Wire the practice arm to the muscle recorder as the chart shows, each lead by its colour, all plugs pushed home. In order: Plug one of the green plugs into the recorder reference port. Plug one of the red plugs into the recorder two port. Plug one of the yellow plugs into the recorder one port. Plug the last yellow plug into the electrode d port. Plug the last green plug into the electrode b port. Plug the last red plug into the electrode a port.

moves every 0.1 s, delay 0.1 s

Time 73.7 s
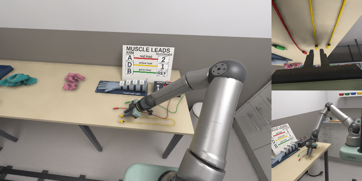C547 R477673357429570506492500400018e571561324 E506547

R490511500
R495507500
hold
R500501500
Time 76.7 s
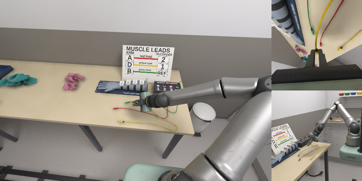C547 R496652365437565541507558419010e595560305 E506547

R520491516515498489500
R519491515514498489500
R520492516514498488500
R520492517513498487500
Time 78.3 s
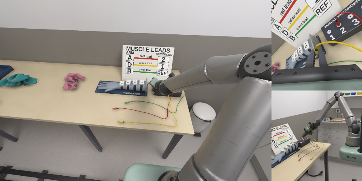C547 R529641395489567574579551465011e564535297 E506547

R515502519499498482500
R515504519499497482500
R514506519497497482500
R513509520496498483500e468507517
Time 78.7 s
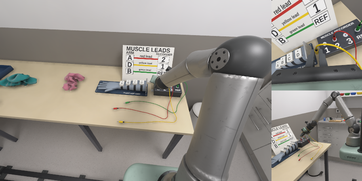C547 R537642404505569572591527468011e550534302 E506547

R511513521496497484500
R512519520495497485500
R509522519496498490500
R505522515498499495500
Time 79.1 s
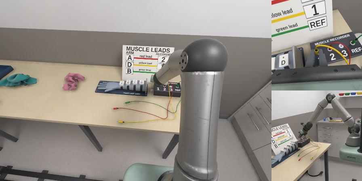C547 R542649413518571568596503472011e537539311 E506547

R504515508
hold
hold
R500500500
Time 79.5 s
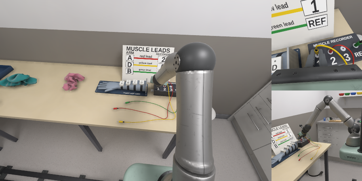C547 R543654416519572567596500472011e535544317 E506547

hold
hold
hold
hold
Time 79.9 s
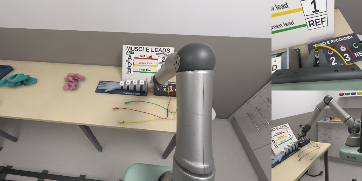C547 R543654416519572567596500472011e536544317 E506547

R499503500
R499507500
R500510500501501499500
R500511499
R500513499500500500500
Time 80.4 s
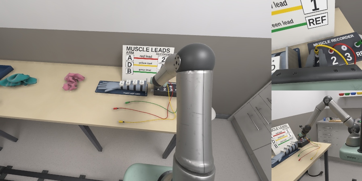C547 R543657416520571567596500472011e536546319 E506547

R500514500
R499514500
R499513500
R499511500
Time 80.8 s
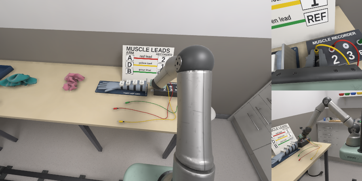C547 R543661417521570568596500471011e538548322 E506547

hold
hold
R499504500
R499499500
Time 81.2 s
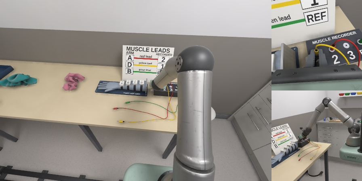C547 R543661417521570568596500471011e539549322 E506547

hold
R499498500
hold
hold
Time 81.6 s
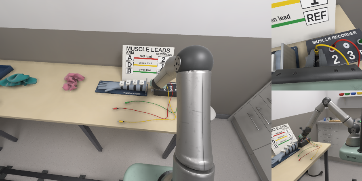C547 R543661416520571567596500471011e538548321 E506547

R499498500500500500515
R499498500500500500510
R500500499
hold
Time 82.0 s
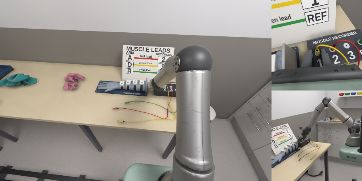C547 R543661416520571567596499471021e537548321 E506547

hold
hold
R499493493
R496485485
R493481477501500503500
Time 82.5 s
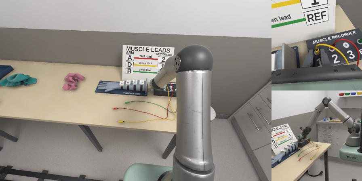C547 R543660415520571567596499471021e537547320 E506547

R492482473502501506500
R492487474504502510500
R489493477505503514500
R489496479504504516500
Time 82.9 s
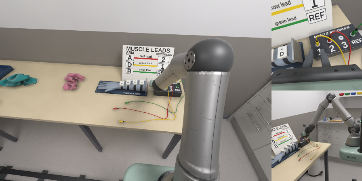C547 R539652404515570570595509470021e542538310 E506547

R488497480503503517500
R488498480503502518500
R488499481502503519500
R487499481500503519500e535504491
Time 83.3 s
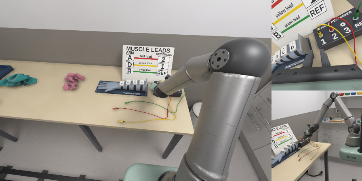C547 R534651395501568573588535467021e554536304 E506547

R486500482499502518500
R487500482499502517500
R487500483498502517500
R488501484497502516500
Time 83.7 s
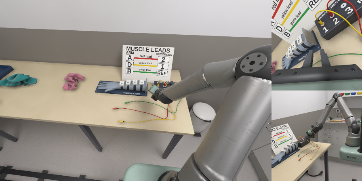C547 R527650386485566573573557463021e568538300 E506547

R488501484496501516500
R487501484495501516500
R488501484494502515500
R487501484493502514500
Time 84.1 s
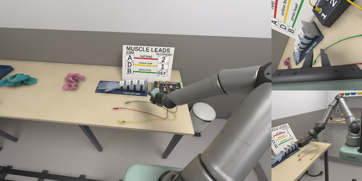C547 R522650379471565570556571457021e581543297 E506547

R487502484493501515505
R487502485492501515500
R487502485491501513497
R486502485490501513500
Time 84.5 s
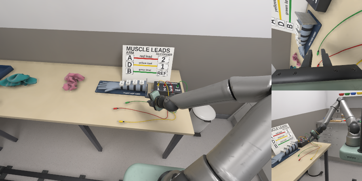C547 R516651372458565564537576447026e591549295 E506547

R486503485489502513500
R486503485489502512500
R486503484489501511500
R487504485488501511500
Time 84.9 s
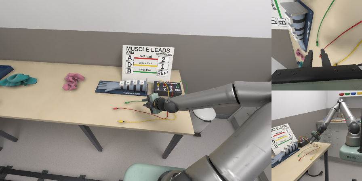C547 R510652365447565555521573435023e598555295 E506547

R486504486487502510500
R486504486486502509500
R485504485486501508500
R486505486486502508500
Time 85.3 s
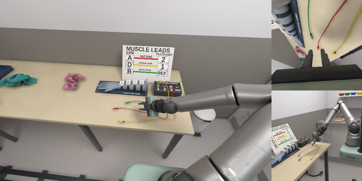C547 R503654359438565544508561421023e600559297 E506547

R486506487486502507500
R486506487485502506500
R484507487484502505500
R484509487483502504500
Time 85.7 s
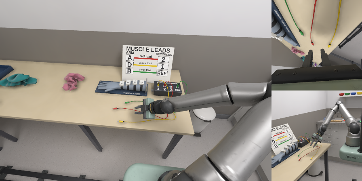C547 R497656353432566531500542409023e598560301 E506547

R484510488483502504500
R484512489483503503500
R485513491483503501500
R487512494485502500500
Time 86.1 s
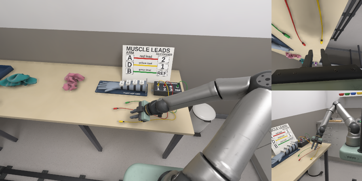C547 R489661347429568516494517402023e590559309 E506547

R491510497489502500500
R496506499
hold
R500499500500500500500
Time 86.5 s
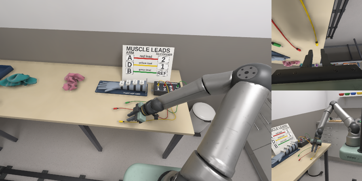C547 R485665346428570507491500400023e583558314 E506547

hold
R499501500
R495505500
R489510501500499500500
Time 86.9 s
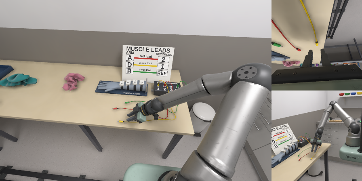C547 R485665346428570506491500400023e583558315 E506547

R481516501
R476520501500499500495
R479519501
R485516501500500500496
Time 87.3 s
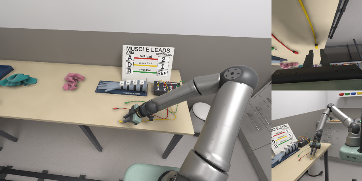C547 R477672346428569505492500400018e580567323 E506547

R492511500
R496507501
R498503500
R499501500
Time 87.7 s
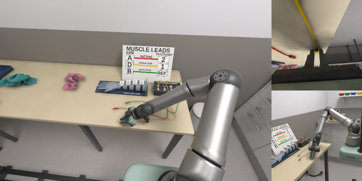C547 R473677347428569505493500400014e579574329 E506547

hold
R500500500500500500486
hold
hold
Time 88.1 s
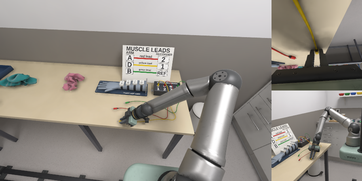C547 R473677347428569505492500400011e579574329 E506547

hold
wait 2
R501490499
R503479497
R504475496
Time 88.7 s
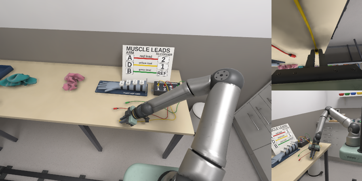C547 R473674346428569505492500400011e578572328 E506547

R504477497
R502486498
hold
hold
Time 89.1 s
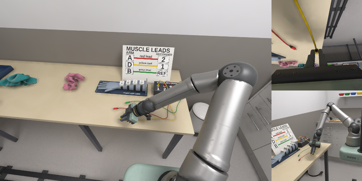C547 R474666345428570505492500400011e577562321 E506547

hold
hold
R501494499505499500500
R502487499510498500500
R505482502513498500500
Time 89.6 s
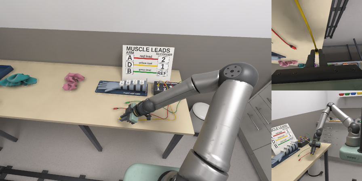C547 R475665345428569507493503400011e579562320 E506547

R507480506516497499500
R510480510517497498500
R511481514518498497500
R511483517518498496500
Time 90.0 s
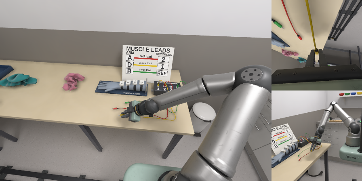C547 R478657347429568520498526403011e585559314 E506547

R511484518517497495500
R511486519517497494500
R512487520517498493500
R512487520516499492500
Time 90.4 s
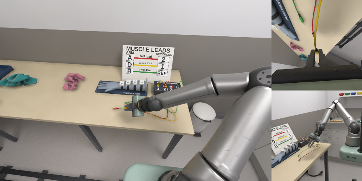C547 R483650355434566536505551414011e588555307 E506547

R512487520515498490500
R511488520515498489500
R511489521515498489500
R511490521514498488500
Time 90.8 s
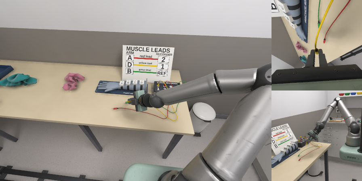C547 R488644364442565549516568429011e583548302 E506547

R511490521513499487500
R511490521512499486500
R511491521511498485500
R510492522510498484500
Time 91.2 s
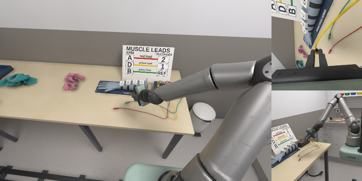C547 R493639374454564561533576444011e573540299 E506547

R510492522509499484500
R510492521508499483500
R510493521507498483500
R509494522506498483500
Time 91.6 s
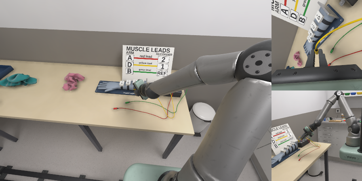C547 R498636383468565569553572456011e557532296 E506547

R510495523505499482500
R509496523504498482500
R508498522503498482500
R509499523502498482500
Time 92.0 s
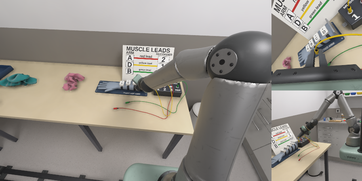C547 R503634394483566573573558464011e542529295 E506547

R507500523501498481500
R508502523499498482500e468507509
R507504523498497482500e473510512
R507506523497497482500e477513516
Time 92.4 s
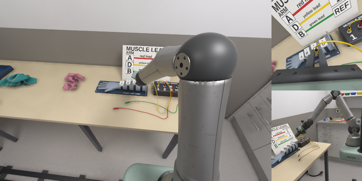C547 R506634404499568573587536467011e527531298 E506547

R506508523496497482500
R506513523495497484500
R506518523495497486500
R505521520497498490500
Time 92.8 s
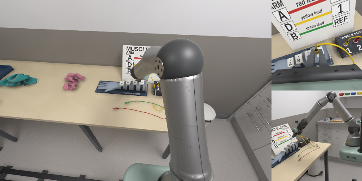C547 R509637414514571569595510470011e520538307 E506547

R503521516499499495500
R501513509
hold
hold
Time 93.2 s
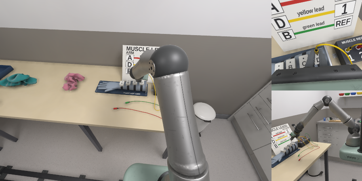C547 R511646421520572567596500471011e518545316 E506547

hold
hold
hold
R501504500
R501507500
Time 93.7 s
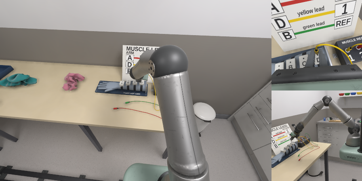C547 R511646421520571567596500472011e518545316 E506547

R500510500499499500500
R500511500
R500512500500500500500
R500514499
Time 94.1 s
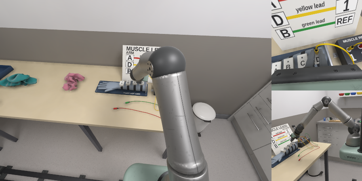C547 R511650421519572567596500472011e517547317 E506547

R500516500
R500513500
R500511500
hold
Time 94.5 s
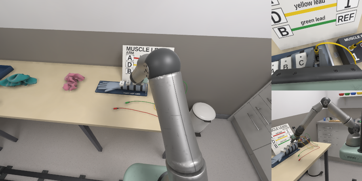C547 R511653422520571568596500472011e515549319 E506547

hold
R501504500
R501500500
R500499500
